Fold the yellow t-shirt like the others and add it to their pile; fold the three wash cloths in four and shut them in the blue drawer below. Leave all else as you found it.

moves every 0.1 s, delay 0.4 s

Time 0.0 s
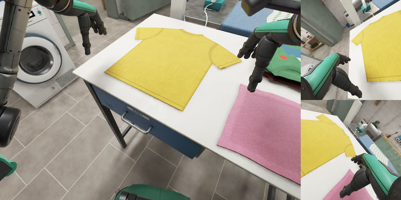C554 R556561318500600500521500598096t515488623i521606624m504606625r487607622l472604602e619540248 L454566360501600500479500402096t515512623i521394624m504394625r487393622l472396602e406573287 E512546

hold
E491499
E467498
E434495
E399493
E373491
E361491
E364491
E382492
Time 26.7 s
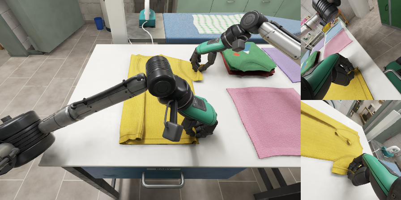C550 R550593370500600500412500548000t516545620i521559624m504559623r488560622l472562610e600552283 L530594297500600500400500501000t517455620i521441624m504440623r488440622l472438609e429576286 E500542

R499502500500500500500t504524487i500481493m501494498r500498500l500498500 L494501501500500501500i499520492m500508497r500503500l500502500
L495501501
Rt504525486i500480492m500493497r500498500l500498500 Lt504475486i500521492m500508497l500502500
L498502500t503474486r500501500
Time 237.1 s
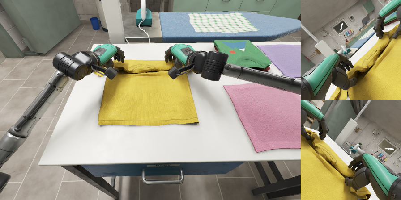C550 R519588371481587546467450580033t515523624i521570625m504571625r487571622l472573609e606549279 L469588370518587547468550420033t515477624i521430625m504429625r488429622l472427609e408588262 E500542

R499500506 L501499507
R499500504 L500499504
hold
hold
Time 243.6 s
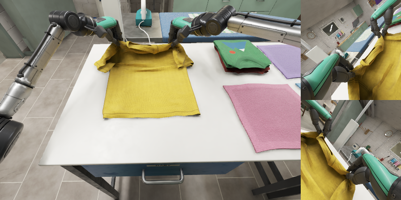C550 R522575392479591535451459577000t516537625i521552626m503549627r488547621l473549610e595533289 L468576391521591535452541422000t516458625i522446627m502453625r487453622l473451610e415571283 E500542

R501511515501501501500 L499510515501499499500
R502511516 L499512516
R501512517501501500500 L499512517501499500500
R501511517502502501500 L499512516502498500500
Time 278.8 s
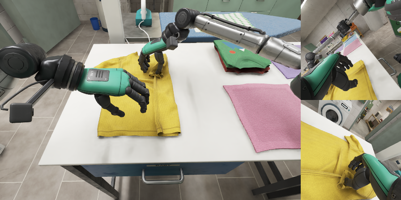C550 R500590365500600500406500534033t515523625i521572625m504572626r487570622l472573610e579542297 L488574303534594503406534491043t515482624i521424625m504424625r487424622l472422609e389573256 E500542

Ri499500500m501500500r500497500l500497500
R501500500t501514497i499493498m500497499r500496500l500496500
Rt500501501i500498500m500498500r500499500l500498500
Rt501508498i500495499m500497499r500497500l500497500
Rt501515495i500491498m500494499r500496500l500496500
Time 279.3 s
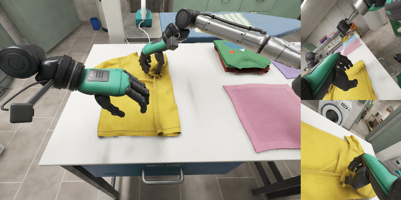C550 R501590364500600500406500534025t515527624i521568626m504568625r487567622l472570609e580542296 L488574303534594503406534491043t515482624i521424625m504424625r487424622l472422609e389573256 E500542

Rt502522491i500488496m500493498l500496500
Rt503525488i500485495m500491498r500497500l500497500
Rt503521489i499486495m500493498r500497500l500497500
Rt503521489i499484494m500494498r500497500l500497500
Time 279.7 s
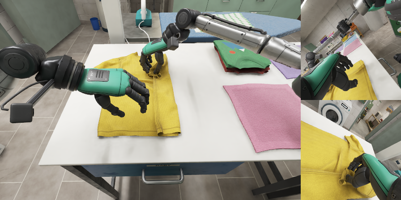C550 R501590364500600500406500534016t515533623i521563625m504565625r487564622l472566609e580542296 L488574303534594503406534491043t515482624i521424625m504424625r487424622l472422609e389573256 E500542

Rt503521489i499482493m501494498r500497500l501496500
Ri499481493r500497500
Rt503522488i498480492m501493498r500497500l500497500
Ri498479492
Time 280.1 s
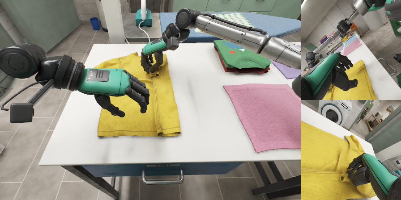C550 R501590364500600500406500534000t516547619i521559624m504557623r487559622l472561609e580542296 L488574303534594503406534491043t515482624i521424625m504424625r487424622l472422609e389573256 E500542

Rt504523487m500492497r500498500l500498500
Ri501478491
Rt504524487r500498500l500498500
hold
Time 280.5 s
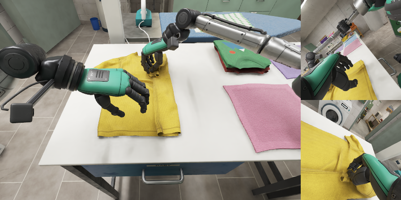C550 R501590364500600500406500534000t516547620i520560625m505556623r487555622l473557609e580542296 L488574303534594503406534491043t515482624i521424625m504424625r487424622l472422609e389573256 E500542

Rt505524486i503477491m501492497
Rt505524486
Rt504525486
Ri500476490r500499500l500499500
R500499500m500492496
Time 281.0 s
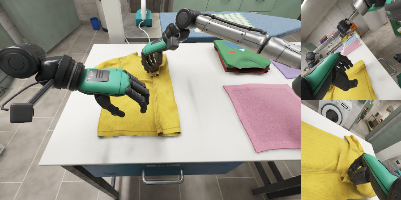C550 R501590364500600500406500534000t515547620i517560625m504555624r487552622l472554609e580542296 L488574303534594503406534491043t515482624i521424625m504424625r487424622l472422609e389573256 E500542

R497497502t503526485r500499500
R493495504500501500500r500499500l500499500
R489493507
R487491509500502500500i501475489
R488491509
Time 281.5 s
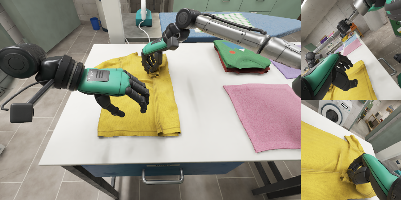C550 R501590365500600500406500534000t516547621i519560626m503553624r487551622l472553609e579542297 L488574303534594503406534491043t515482624i521424625m504424625r487424622l472422609e389573256 E500542

R491493507501502500500
hold
R499499501r500499500
hold
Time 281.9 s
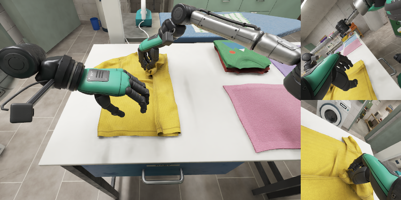C550 R497588367500600499406500535000t516547621i519560626m503553624r487551622l472552609e575541298 L488574303534594503406534491043t515482624i521424625m504424625r487424622l472422609e389573256 E500542

hold
hold
hold
R498500501 L497499501
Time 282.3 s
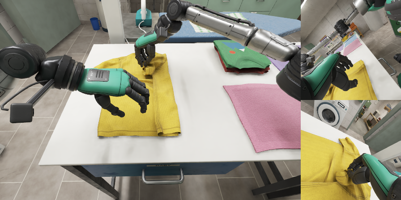C550 R495586369500600500407500537000t517547621i520560626m503552623r487550622l472552609e572540299 L488574303534594503406534491043t515482624i521424625m504424625r487424622l472422609e389573256 E500542

R496501504500501500500 L493498503500499501500
R492503507500502500500 L488497505500498502500
R489504509500503500500 L483495506499497503500
R487505510500503500500 L478494509499496504500
R487505511500504500500 L475494511499496504500
R488504509 L474494512499496505500
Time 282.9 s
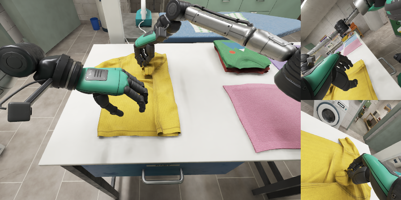C550 R494586370500600500407500538000t517547621i520560626m503552623r487550622l472552609e569540299 L486574304533594504406533490043t515482624i521424625m504424625r487424622l472422609e388572255 E500542

R490503508500502500500 L472494513499495505500
R492502506t502518491i500481492m501496498r500503500l500502500 L472493515500495505500
R493502504t499501500i501491497m501502501r500506500l500505500 L473495515499495505500
R494501503t498484503i501503499m501511501r500510499l500512500 L476496515499495505500
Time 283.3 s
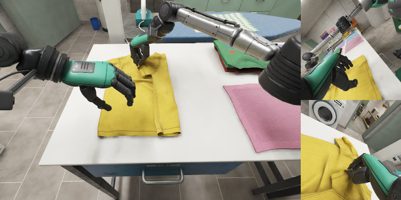C550 R489588374500600499409500542000t517547621i520560626m503552623r487550622l472552609e563540300 L478572307529596504405529485043t515482624i521424625m504424625r487424622l472422609e385569254 E500542

R495500503t497487503i500498499m501506501r500507500l500506500 L478497516499495505500
R494499503t498482503i499505500m500509501r500509500l501507500 L480498519499495505500
R493499504t499493501i500503500m500503501r500504500 L482499521499495504500
R492499505t500492500i500508500m500507500r500508500l500509500 L483501524499495504500
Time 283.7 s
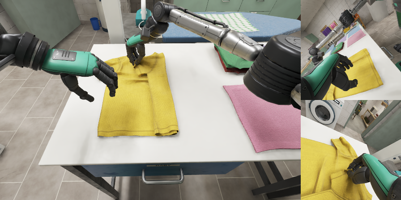C550 R485590377500600499410500543000t517547621i521560626m504553624r487552622l472554609e557541301 L467570313521598505405522478043t515482624i521424625m504424625r487424622l472422609e382564253 E500542

R492499505t501500500i500502500m500502500r500502500l500503500 L482501528499494505500
R492498504t500495500i500506500m500506500r500507500l500506500 L482502532499494505500
R493497502t500498500i500502500m500502500r500503500l500502500 L482502534499494504500
R494493499501499500500t500494500i500507500m500506500r500506500l500506500 L483502534499494504500
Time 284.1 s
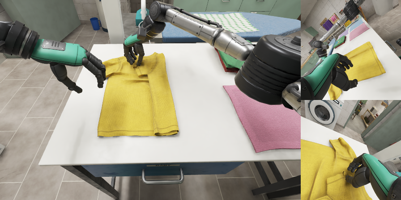C550 R483590378500600499410500543018t515529624i521562625m504563625r487563622l473564609e552541301 L458569321515599504405515471043t515482624i521424625m504424625r487424622l472422609e382562255 E500542

R496489496501498500500t500498500i500502500m500502500r500502500l500502500 L484501534499494504500
R496482492500497500500t500495500i500505500m500505500r500504500l500505500 L486501532498495504500
R496477490500496500500t500498500i500502500m500502500r500502500l500502500 L487502530499495504500
R496475488500495500500t500496500i500503500m500503500r500503500l500503500e509487501 L489502526499496503500
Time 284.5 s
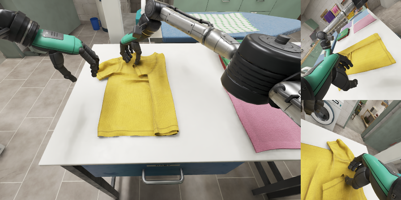C550 R480589380500600499410500543028t515525624i521568625m504568625r487569622l472571609e545540300 L450570334508600503407509463043t515482624i521424625m504424625r487424622l472422609e385561261 E500542

R497476488500495500500i500502500m500502500r500502500l500502500e509487501 L491502522500496502500
R498480490500496500500t500497500i500502500m500503500r500503500l500503500 L494500516500497502500
R499487493499497500500 L496501510
R500493497i500501500m500501500r500501500
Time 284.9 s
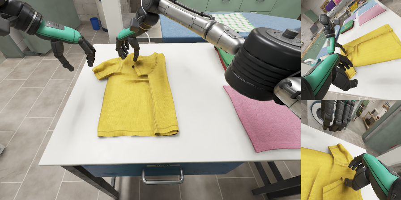C550 R477581376500600500408500539037t515521624i521573625m504573625r487573622l472575609e549536301 L443571349502600501410502455043t515482624i521424625m504424625r487424622l472422609e392559271 E500542

L499500501
hold
hold
hold
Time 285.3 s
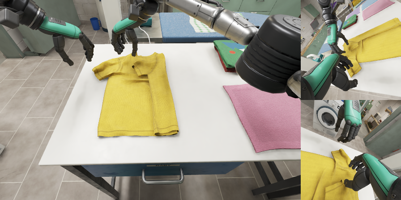C550 R477575373500600500406500534042t515518624i521575625m504576625r487576622l472578609e550533301 L441572355500600500412500453043t515482624i521424625m504424625r487424622l472422609e394558274 E500542

hold
R499499494500499500500 L501501501500499500500
R498499488500498500500 L501502503
R497500478500497500500 L502503506500499500500
R495501469500496500500 L503504508500499500500
R493501461500494500500e526500499 L504506510500498500500
